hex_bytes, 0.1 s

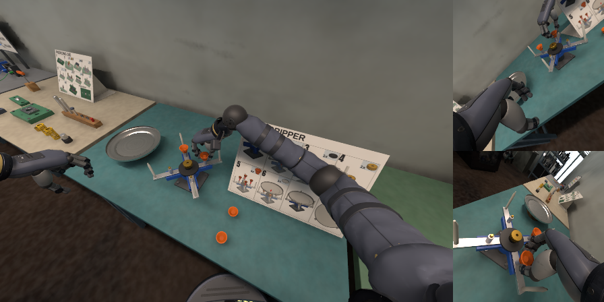R -87 450 412, -4 100 3, -94 -5 34, 23, tips 15 25 125, 24 63 126, 6 63 125, -10 43 56, -22 42 51. L -429 384 253, -1 100 7, -49 5 -87, 46, tips 15 -16 125, 24 -77 126, 7 -77 126, -10 -40 66, -22 -39 60. Base. Head -3 46. Camera 585, 0 72 69, 100 0 0

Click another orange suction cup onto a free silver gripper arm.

8018067CA800800800B618017ED80280281580380081780280080080080080080090C79784C7FA8108B685A800800800800800800800800800800800800800800800800800800800800
